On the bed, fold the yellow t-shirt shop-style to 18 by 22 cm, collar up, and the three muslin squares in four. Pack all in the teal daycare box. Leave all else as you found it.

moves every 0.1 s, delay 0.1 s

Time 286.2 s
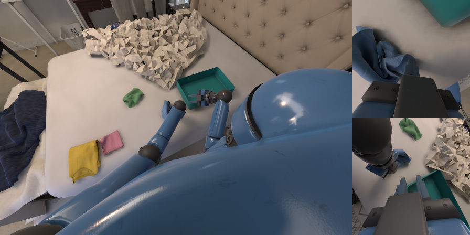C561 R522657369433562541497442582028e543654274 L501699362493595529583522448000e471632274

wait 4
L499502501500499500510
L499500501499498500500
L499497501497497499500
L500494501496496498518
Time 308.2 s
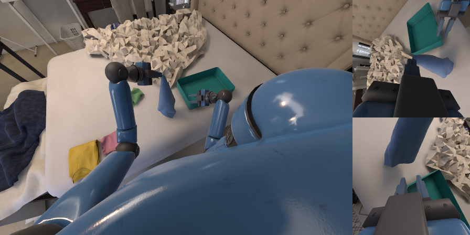C561 R522657369433562541497442582028e543654274 L479609371555558560501572430001e446633279

L487519483499498502500
L485520480498498502500
L484520479498497502500
L483520479498497502500
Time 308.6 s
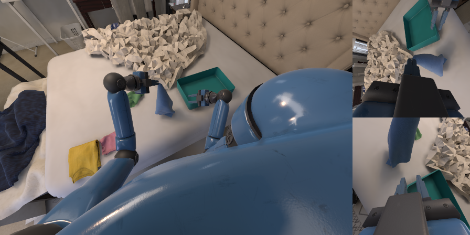C561 R522657369433562541497442582028e543654274 L473617364552561561501570429001e444639271

L484520479498498502500
L485520480498498502500
L487519481498498502500
L488519482498498501500
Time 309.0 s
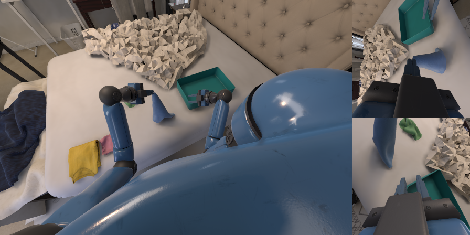C561 R522657369433562541497442582028e543654274 L466625355547564561502568427001e442644261

L488519483498497501500
L489519482497497501500
L489519482497498501500
L488519482497498501500
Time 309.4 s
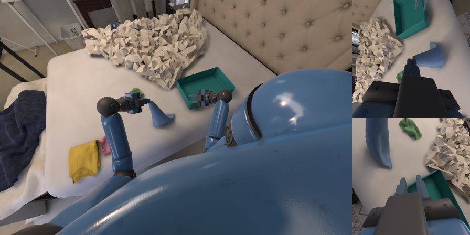C561 R522657369433562541497442582028e543654274 L461633347544566561504566425001e442648252

L488519482497497501500
L487519483497497501500
L487519483498497501500
L487519483498496501500
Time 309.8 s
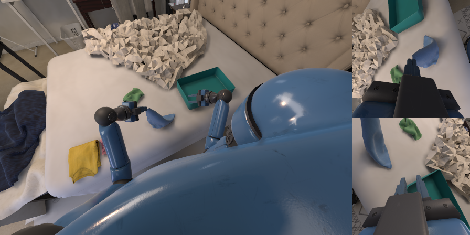C561 R522657369433562541497442582028e543654274 L455641339540570559506563422001e442651242

L486519484497496501500
L486519484496496500500
L485519484496495500500
L485519485497495500500
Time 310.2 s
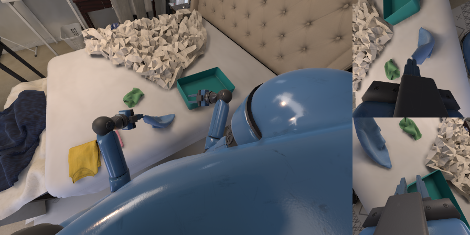C561 R522657369433562541497442582028e543654274 L449649332536572559511559420001e442653233

L485519485497495500500
L485519484496494500500
L485519484496493500500
L485519485496493500500
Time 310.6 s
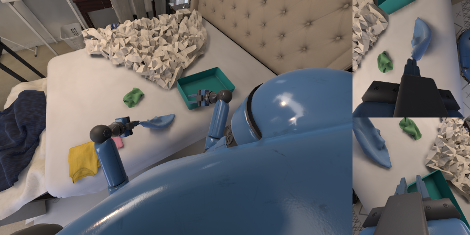C561 R522657369433562541497442582028e543654274 L442657325532575558517555418001e444654225

L484518486497494499500
L483518486497493499500
L483519486497493499500
L483519487497492498500
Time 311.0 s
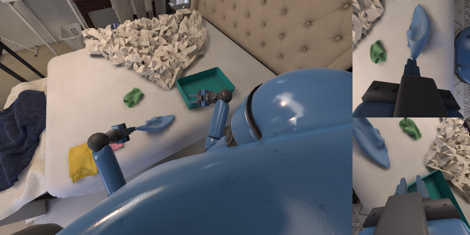C561 R522657369433562541497442582028e543654274 L435665319527578557527551418001e447654218

L482518488498492498500
L483516490498492498500
L485514491498493498500
L488511493498495498500
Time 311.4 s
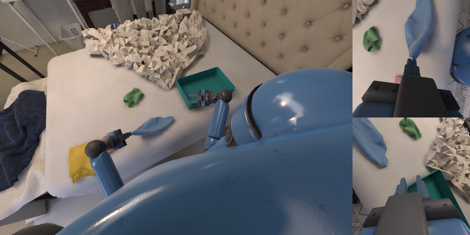C561 R522657369433562541497442582028e543654274 L427672314522579557538547420001e449653213

L492507496499496499500
hold
hold
hold
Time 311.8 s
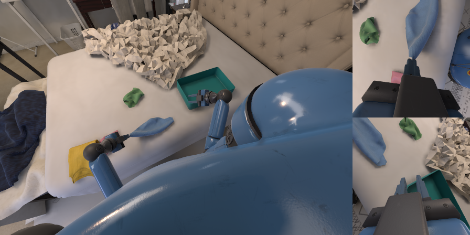C561 R522657369433562541497442582028e543654274 L424675312521579557543545422001e450653212

R496501501 L501498501
R492502502499498498500 L503494503500501500500
R487503504497496496500 L505489506500503501500
R482504506495495495500 L506485509500504501500
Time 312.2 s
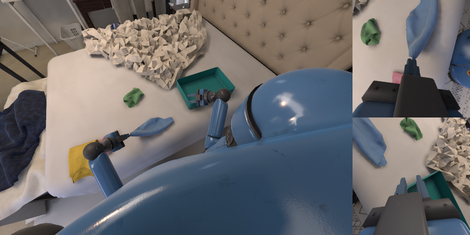C561 R520657370433564539494443582028e543654275 L425673313521580557542545421001e450653213

R479505507495494494500 L506481512500505501500
R477505508495493494500 L507479513501505500500
R477506508495493494500 L507479514501505500500
R477506507495493494500 L507480514500506501500
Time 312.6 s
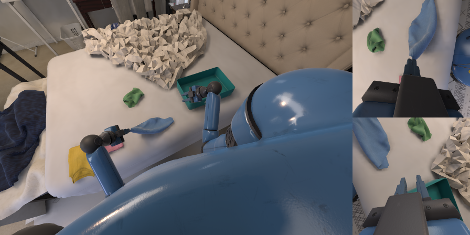C561 R510659373436572527481451585028e543653284 L428664318524579556536546419001e446654219

R478506507495493495500 L506480515501506501500
R479507508495494495500 L505481515501506500500
R480508508495494495500 L505481515501506500500
R480508507495493495500 L505481516501506500500
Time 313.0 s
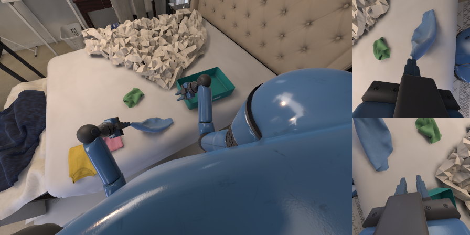C561 R501662377440579515469460586028e541650294 L430655324528579554528547417001e441653229

R481508507495494495500 L505482517501506500500
R481508507495494496503 L504482517501507500500
R481509507495494496500 L503483518501507500500
R482510507495494496500 L502483519502507500500
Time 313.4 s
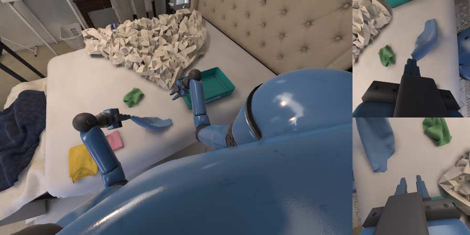C561 R492665380445583503458469585028e537647303 L432646332533578552520549415001e437651241

R482511507495494497500 L502483519502507500500
R483511507496494497500 L501483520502507499500
R483511507496494497500 L500484521502508499500
R484512507496494497500 L499485521502508500500
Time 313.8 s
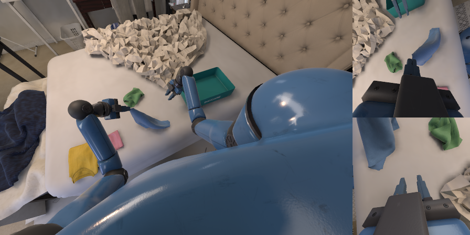C561 R484670383450586492449478583031e532642312 L433638341539577551511551415001e433647253

R486512507496495498500 L499486520502507500500
R488510506496495498500 L499488518502506499500
R491507504 L500492513501505499500
R495505502499498499500 L499495508501503500500
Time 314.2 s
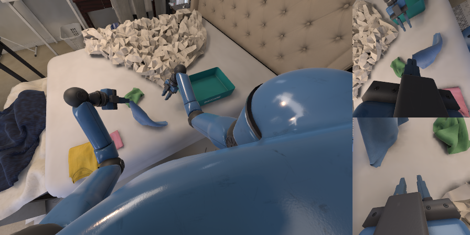C561 R478674386454587482441485580031e528637320 L433632349545575548502553415001e429642263

R498503500
hold
hold
L500501500
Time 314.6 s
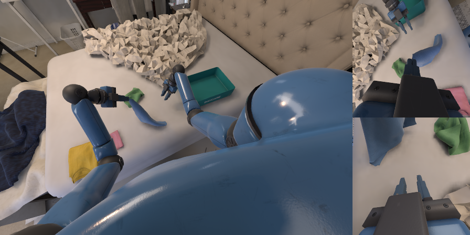C561 R477675386454587481440486579031e526636321 L432631350546575548501553415001e428640265

hold
hold
hold
R501501500
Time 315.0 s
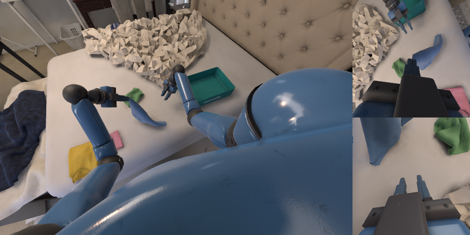C561 R477675386454587481440486579031e526636321 L432631350546575548501553415001e428640265

hold
hold
hold
hold
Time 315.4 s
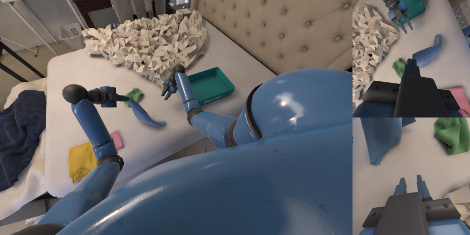C561 R478675386454587481440486579031e527636321 L432631350546575548501553415001e428640265

hold
hold
hold
hold
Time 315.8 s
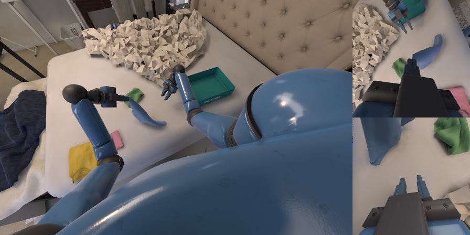C561 R478675386454587481440486579031e527636321 L432631350546575548501553415001e428640265

hold
hold
hold
hold
hold
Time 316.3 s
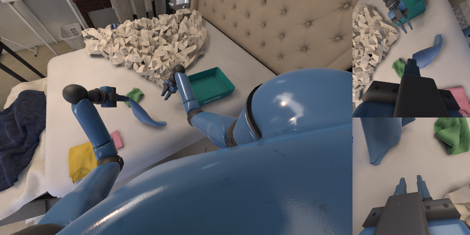C561 R478675386454587481440486579031e527636321 L432631350546575548501553415001e428640265

hold
hold
hold
hold
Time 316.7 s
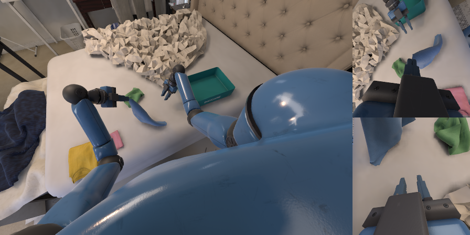C561 R478675386454587481440486579031e527636321 L432631350546575548501553415001e428640265

hold
hold
R501499499500501501500 L501497500500498500500
R502498498 L501493501501496501500
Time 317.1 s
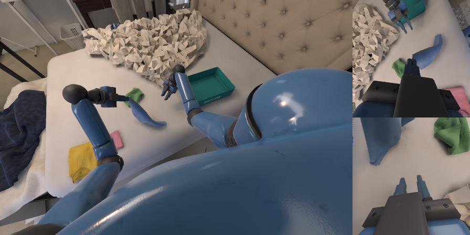C561 R478675386454587481440486579031e527636321 L432631350546575548501553415001e428640265

R503496496499502502500 L502488502503492503500
R505494494498503503500 L502482502504488503500
R506493492499504503500 L503479502504486503500
R505493492499504503500 L503478503504485504500
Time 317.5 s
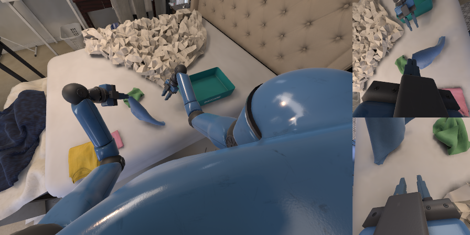C561 R479673384451585481444485581031e528637319 L433626351537574555509557418001e430640266

R505493492498505503500 L503478503504485503500
R505493492498505504500 L503478503504485502500
R505494492498504504500 L502480502504485502500
R505495492498504503500 L502482502504485501500
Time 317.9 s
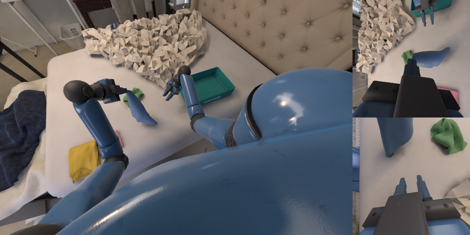C561 R481669381446582484450484585031e531641315 L434616352520572566525562425001e434640268

R505496492499504503500 L502485502503486500500
R504496492499504503500 L501488502503487498500
R504498493498504504500 L501491501504488497500
R503499493498504504500 L501493500504488496500
